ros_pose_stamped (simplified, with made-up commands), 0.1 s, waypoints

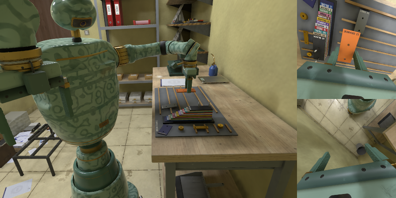R 386 -334 283, 0 0 -100, 0 100 0, 110. L 428 365 140, -2 0 -100, -55 83 1, 44. Base. Camera 753 -461 463, -53 75 -40, 82 56 -5
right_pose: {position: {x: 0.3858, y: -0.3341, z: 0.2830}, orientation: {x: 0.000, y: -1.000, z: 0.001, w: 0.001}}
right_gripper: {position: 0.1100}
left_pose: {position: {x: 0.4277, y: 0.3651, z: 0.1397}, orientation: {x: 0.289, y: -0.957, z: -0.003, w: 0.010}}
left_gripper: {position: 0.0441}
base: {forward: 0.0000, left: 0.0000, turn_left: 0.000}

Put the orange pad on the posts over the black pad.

right_pose: {position: {x: 0.3857, y: -0.3344, z: 0.2834}, orientation: {x: 0.000, y: -1.000, z: 0.000, w: 0.000}}
left_pose: {position: {x: 0.4755, y: 0.3402, z: 0.1382}, orientation: {x: 0.316, y: -0.949, z: -0.005, w: 0.005}}
left_gripper: {position: 0.0350}
base: {forward: -0.0004, left: -0.0001, turn_left: 0.000}
